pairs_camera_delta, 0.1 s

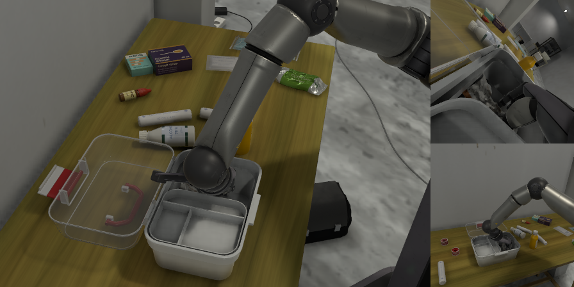R -2 111 1083, -4 76 64, 33 -60 73, 3, tips 13 27 105, 13 49 106, 5 37 61, -8 34 55. Camera 801, 4 -76 -64

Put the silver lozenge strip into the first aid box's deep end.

position x=+0 y=+0 z=+0 grip=+4 thumb thumb_x=+0 thumb_y=-7 thumb_z=+0 index index_x=-1 index_y=+7 index_z=+0 middle middle_x=+0 middle_y=+0 middle_z=+1 ring ring_x=+0 ring_y=+0 ring_z=+0
